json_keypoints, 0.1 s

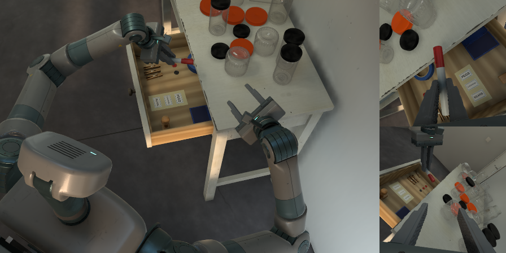R 608 -127 1032, 60 67 -44, 78 -34 53, 61. L 717 190 889, 44 -22 -87, -86 -37 -34, 16. Camera -58 -324 2012, 44 24 -87, 52 -85 3
{"right": {"points": [536.7, -207.6, 1085.3, 576.7, -113.6, 1010.5, 639.6, -141.2, 1053.4]}, "left": {"points": [664.2, 215.9, 993.8, 701.5, 183.4, 883.0, 732.3, 196.4, 895.3]}}

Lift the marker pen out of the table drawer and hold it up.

{"right": {"points": [542.5, -190.1, 1081.6, 578.1, -104.2, 997.6, 635.0, -116.5, 1040.1]}, "left": {"points": [626.5, 157.1, 1013.1, 679.1, 125.5, 909.4, 696.4, 129.8, 918.9]}}
